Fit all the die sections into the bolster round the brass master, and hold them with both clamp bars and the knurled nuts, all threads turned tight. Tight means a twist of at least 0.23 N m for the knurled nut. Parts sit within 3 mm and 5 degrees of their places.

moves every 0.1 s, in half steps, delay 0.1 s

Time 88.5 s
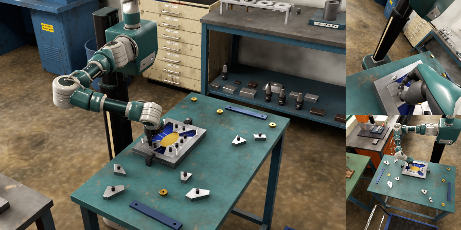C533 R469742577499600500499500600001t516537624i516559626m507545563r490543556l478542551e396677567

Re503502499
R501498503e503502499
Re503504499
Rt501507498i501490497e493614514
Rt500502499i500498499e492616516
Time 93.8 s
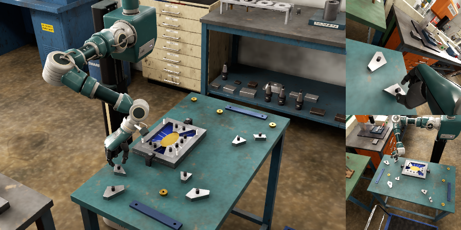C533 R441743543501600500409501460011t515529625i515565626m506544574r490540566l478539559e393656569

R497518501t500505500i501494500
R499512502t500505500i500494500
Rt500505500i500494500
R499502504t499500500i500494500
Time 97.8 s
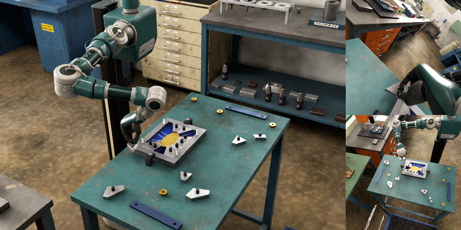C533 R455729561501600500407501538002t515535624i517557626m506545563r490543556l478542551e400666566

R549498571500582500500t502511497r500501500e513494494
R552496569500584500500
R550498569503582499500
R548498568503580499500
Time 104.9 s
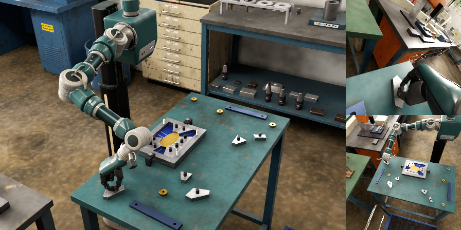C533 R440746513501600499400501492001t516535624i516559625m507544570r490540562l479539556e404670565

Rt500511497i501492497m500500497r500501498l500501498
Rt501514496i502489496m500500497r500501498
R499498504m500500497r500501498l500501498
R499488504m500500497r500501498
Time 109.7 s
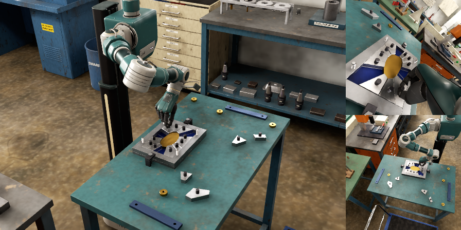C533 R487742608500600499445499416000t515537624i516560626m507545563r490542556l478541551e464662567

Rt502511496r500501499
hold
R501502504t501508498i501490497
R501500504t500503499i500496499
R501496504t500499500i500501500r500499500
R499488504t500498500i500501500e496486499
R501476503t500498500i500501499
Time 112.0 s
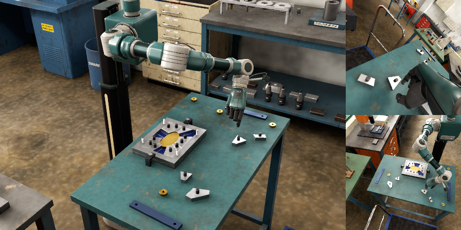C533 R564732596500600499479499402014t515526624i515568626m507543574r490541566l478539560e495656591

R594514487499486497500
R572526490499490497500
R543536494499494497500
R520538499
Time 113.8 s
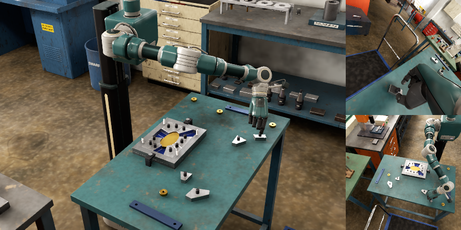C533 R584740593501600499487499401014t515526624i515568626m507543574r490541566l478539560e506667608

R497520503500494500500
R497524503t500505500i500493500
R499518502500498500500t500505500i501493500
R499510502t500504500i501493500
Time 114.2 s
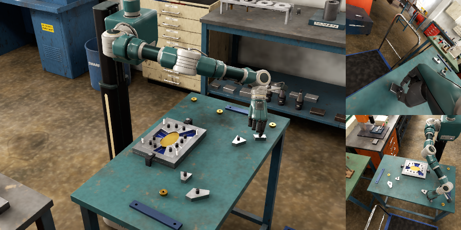C533 R584744593501600499490499400006t515532624i515561626m507543574r490541566l478539560e506669608

R497504501t500504500i501493500
R497502503t501503499i501495498
Rt501507497i501492496m500500497r500500498l501501498
Rt501508497r500500497
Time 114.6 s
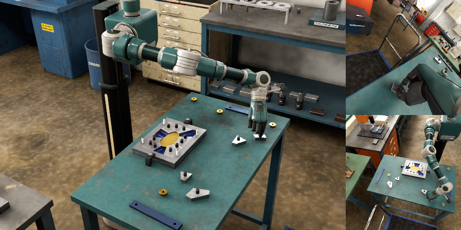C533 R584745593501600499491499400002t515533625i516557626m507543574r490541566l478539560e506670608

Rm500500497l501500497
Rt501507498i501493498m500500497r500500497l500500498
Rm500500497r500500497l500500498
Rm500500497r500500497l500500498
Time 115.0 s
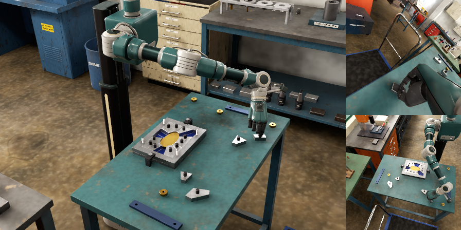C533 R584745593501600499491499400002t515534624i516558626m507544569r490541562l479540556e506670608

hold
Rt501508498i502491497m500500497r500501497l500501498
Rt501509498i502490497m500500497l501501498
R499496502m500500497r500501498l501501498
R499486502m500501497r500501498l500501498
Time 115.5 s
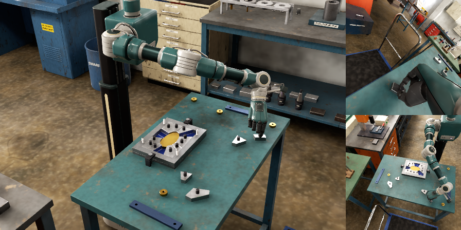C533 R584745593501600499491499400002t515534624i516557626m507544566r490541558l479540553e506670608

R499472504t501509497
R497450503
R490436503r499501499
R462432505500508500500
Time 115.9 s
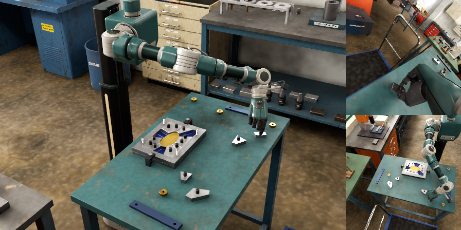C533 R584740593501600499491499400002t515534624i516557626m507545563r490542557l478541552e506667607

R430442507500516500500
R402462507500522500500
R387484508500524500500
R380496510501526503500
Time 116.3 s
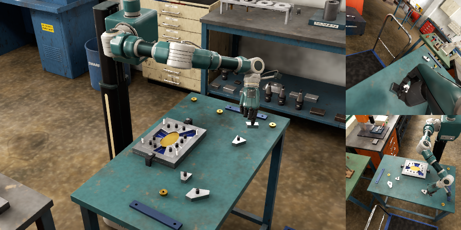C533 R571729594502600499481499402002t515534624i517557626m507545563r490543556l478542552e498656595

R379498512501526503500
R379498512501526503500
R377498511499528502500
R378498509499528502500e443482458
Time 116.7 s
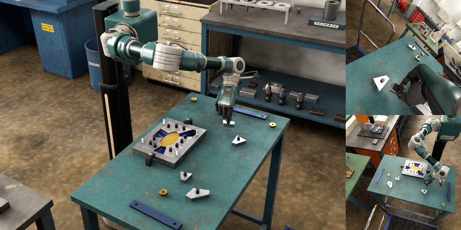C533 R544729595502600499462500407002t515534624i517557626m507545563r490543556l478542552e483653580

R378500509501528503500e443472465
R378498509501526503500e441478464
R378498509501526503500e435492462
R378500509501528503500e431502462
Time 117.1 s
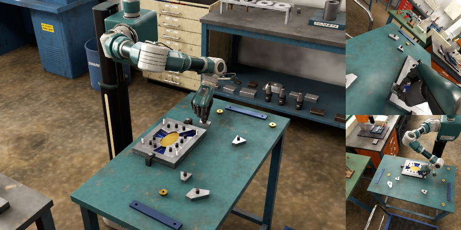C533 R522729596502600499447500415002t515534624i517557626m507545563r490543556l478542552e474649574

R378502509501528503500e428506464
R381500511502526501500t502509497l500500499
R386502510500526500500
R401510509499522502500
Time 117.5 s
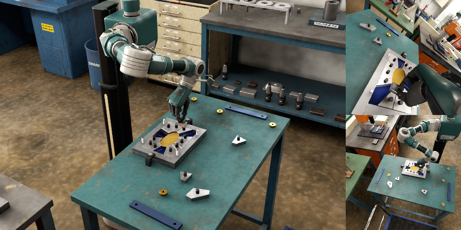C533 R497729598502600500433501426002t515534624i517557626m507545563r490543556l478542551e459649567

R423518506501516503500
R457530506501510503500
R483534505
R497522503
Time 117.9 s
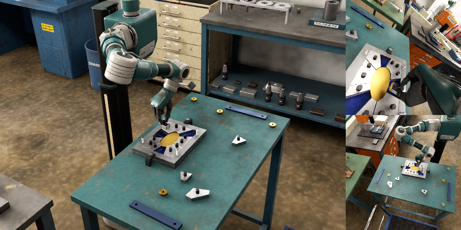C533 R481732598502600500424502435002t516534624i517557626m507545563r490543556l478542551e449653563

hold
hold
hold
R499504504498494506500e504512501
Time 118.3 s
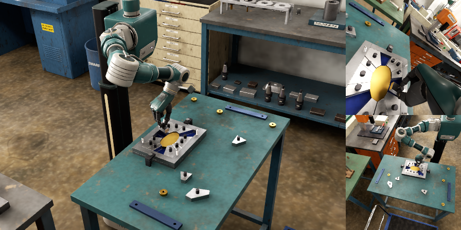C533 R481736599501600500424501435002t516534624i517557626m507545563r490543556l478542551e449654563

R499510504497490509500
R499510502
R501506503
R499508504
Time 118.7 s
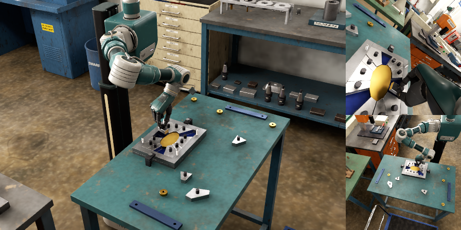C533 R481737598497600499427497432002t516534624i517557626m507545563r490543556l478542551e452656564

R499508504
R498504506
R497502508
R498504506
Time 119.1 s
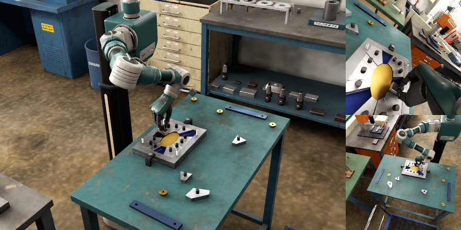C533 R481739599497600499427497432002t516534624i517557626m507545563r490543556l478542551e452657564

R499506504
R499508502
R499510504
R499512504
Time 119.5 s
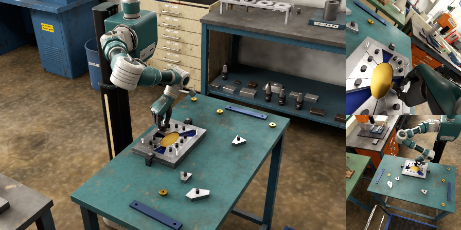C533 R481741599497600499427497432002t516534624i517557626m507545563r490543556l478542551e453659564

R499512504
R499508502
hold
hold
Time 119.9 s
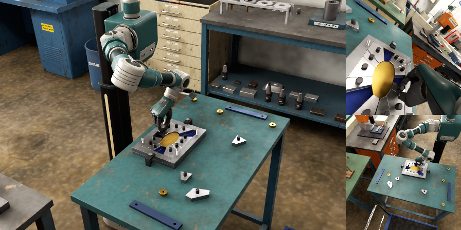C533 R481742599497600499427497432002t516534624i517557626m507545563r490543556l478542551e454659564

Rt500504499i500495498
R499498504t501500500i500501500
R499488504t500499500
R499476504t500498500i500501500
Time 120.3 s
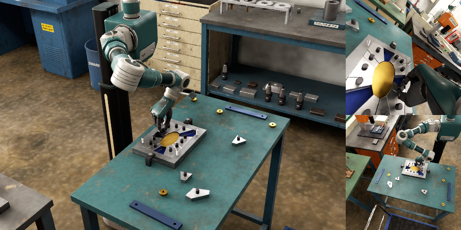C533 R481742599497600499427497432004t516533624i516559626m507545563r490543556l478542551e453659564

R508460503500498500500t500498500i500502500
R522452499500494500500t500497500i500503500
R551460493500490500500t499493500i499508499m500501503r500498503l500499501e520470509
R581476489500484500500t499495500m500500505r500498506l501498505
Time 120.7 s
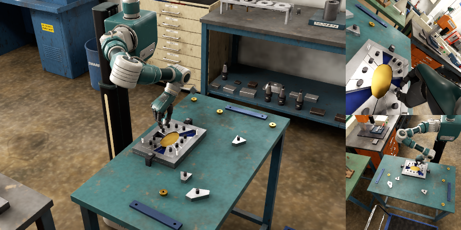C533 R482735599497600499428497431007t516531624i516560626m507545563r490543556l478542551e453656564

R605490487501480498500i499505500m500497506r500500505l501499504
R612498483501478498500m499498506r500500503l501499506
R615500482501478498500m499501504r500500502
R617498482499478497500m500501504r500500502l500499504
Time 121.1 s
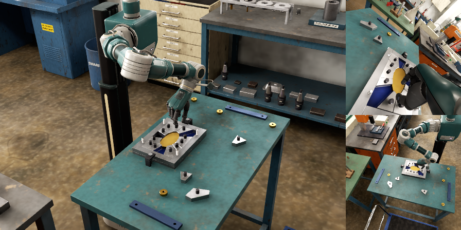C533 R502733596497600499437498422014t515526624i515568626m507543570r490542562l478540556e463653568

R616498484499478496500r500500502l500500502e560496534
R616500484499478496500m500500502r500500502e557496535
R615500482499476496500m500500501
R615500482499476497500r500499501
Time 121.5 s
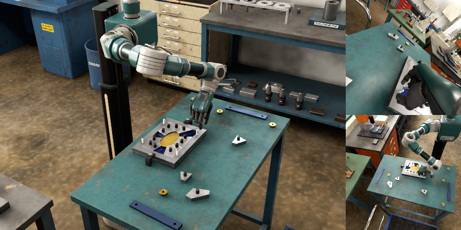C533 R526733592499600499450498413015t515526624i515568626m507544573r490541564l478539559e476652575

R612500483501478498500r500499501
R608502483501480496500
R590514486499482496500
R567530490499486497500
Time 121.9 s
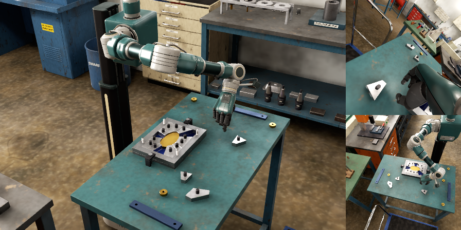C533 R550733588499600500464499407015t515526624i515568626m507544574r490540566l478539560e487654583

R538538495499492497500
R518536498499496497500
R504522499
R499508502
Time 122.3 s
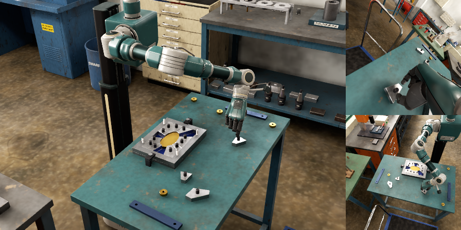C533 R560739587500600499471499404015t515526624i515568626m507544574r490540566l478539560e493660588

hold
hold
hold
R497508501498496499500t500503501i500494500
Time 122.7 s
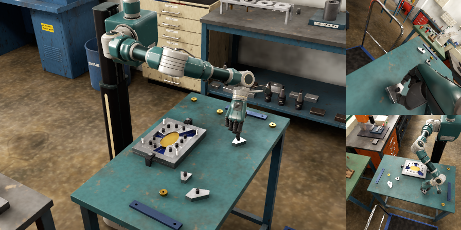C533 R560740587501600499471499404015t515526624i515568626m507544574r490540566l478539560e493660589

R497518501
R497522501500496500500t500504500i500494499
R499518502t500505500i501494500
R499512502t500505500i501495500
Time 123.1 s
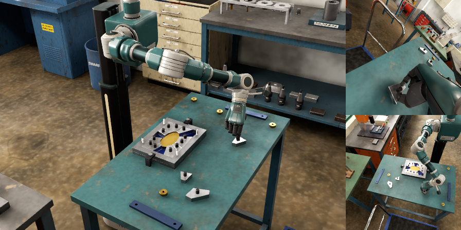C533 R560744586501600499473499404007t515530624i516560625m507544574r490540566l478539560e493662589

R499506504t500505500i501495500
Rt499505500i500494500
Rt500504499i500496499
Rt500507497i501492496m500500497r500500498l501500498
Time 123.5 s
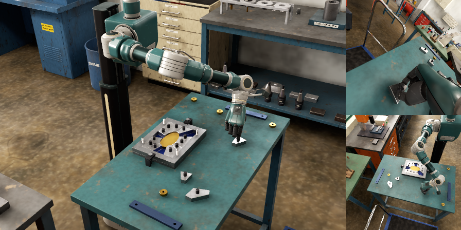C533 R560745586501600499473499404003t515533625i516557627m507544574r490540566l478539560e493663589

Rr500500497
Rt501510497i502490497m500500497l501500497
Rm500500497r500500497
Rm500500497r500500497l501500498
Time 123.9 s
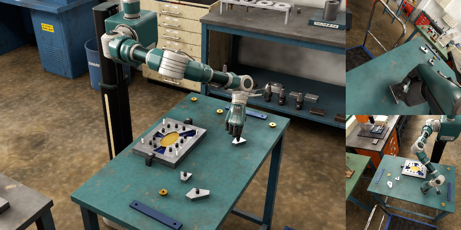C533 R560745586501600499473499404002t515534624i516557626m507544571r490540563l479539557e493663589

R499500502t500509498m500500497l500500498
Rt500511497i501489496m500500497r500501497l500500498
Rt501513497i502488496m500500497l500501498
R499498504i502487496m500500497r500501497l501501498
R499488504m500500497l500501498
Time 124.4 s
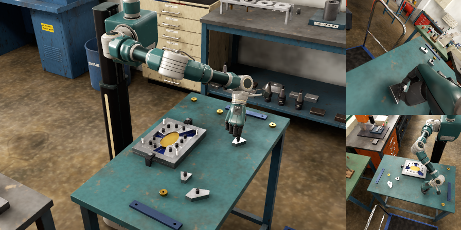C533 R560745586501600499473499404002t515534625i516556626m507544566r490541559l479540554e493663589

R499474502m500501498r500501498l500501498
R499450502
R493434502500506500500
R473428499500526500500t501513496m500500499r500501499l500501499
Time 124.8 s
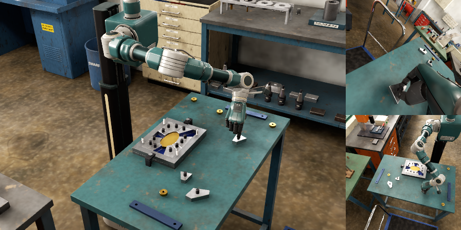C533 R560739586501600499473499404002t515534625i516557626m507545563r490542557l478541551e492658588

R451438493500550500500
R432462488500570500500
R423484485500580500500e478496479
R416496485502586501500e474494478
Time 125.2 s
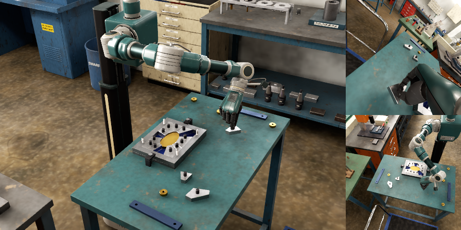C533 R551729585501600499446500416002t515534625i516557626m507545563r490542556l478542551e489655585

R416496485502586501500e466498471
R414498484501588503500e455514460
R412498483501588503500e444522454
R412500483501588503500
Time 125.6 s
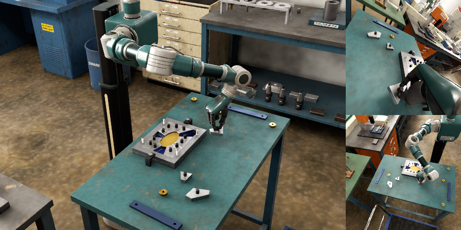C533 R535728581502600499408501462002t515534625i516557626m507545563r490542556l478542551e481655578

R414498484500586500500
R416494485500586500500
R416498485502586501500
R416498485502586501500
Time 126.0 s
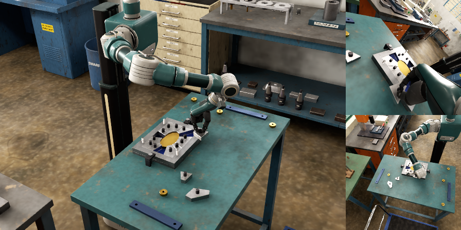C533 R515729576501600499404502529002t515534625i516557626m507545563r490542556l478542551e460658566

R415498482502588501500
R415496482499588502500e379504476
R416496485500586500500e374504485
R417496487500582500500e368510495
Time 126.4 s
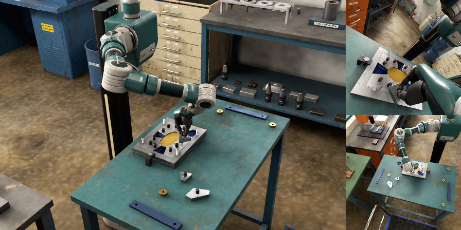C533 R500729573501600499433501575002t515534625i516557626m507545563r490542556l478542551e441659561

R420500486502580501500e369516504
R432508488502568501500
R448518490500554500500
R472530496500530500500
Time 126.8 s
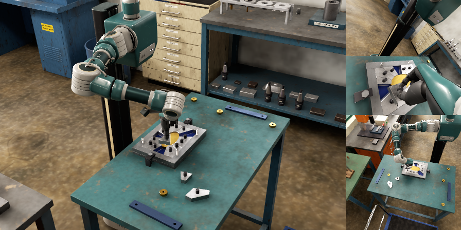C533 R484729569500600499483501599002t515534625i516557626m507545563r490542556l478542551e415662562

R489532500500512500500
R499522502
hold
hold
